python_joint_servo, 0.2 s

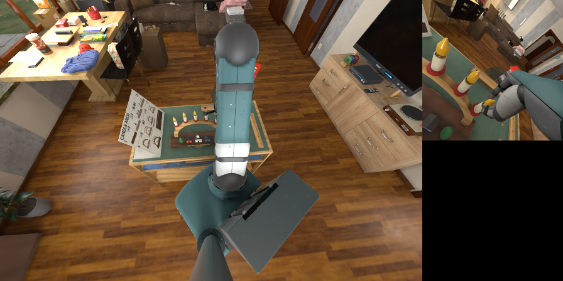R joints 38 28 134 -19 -1, 424 -268 1004, -1 -1 -100, 79 -61 0, 10, tips 16 29 124, 16 63 126, 7 45 70. Torso joints 775. Base. Camera -9 131 1709, 38 -31 -87, -63 -77 0
arm.servo_j([0.667, 0.497, 2.334, -0.336, -0.016])
arm.gripper.move(0.010)
arm.move_thumb(0.016, 0.029, 0.124)
arm.move_index(0.016, 0.063, 0.126)
arm.move_middle(0.007, 0.045, 0.070)
torso.move(0.775)
base.move(0.000, 0.000, 0.000)

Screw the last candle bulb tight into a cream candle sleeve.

arm.gripper.move(0.007)
arm.move_thumb(0.004, 0.032, 0.124)
arm.move_index(0.026, 0.061, 0.126)
arm.move_middle(0.007, 0.045, 0.069)
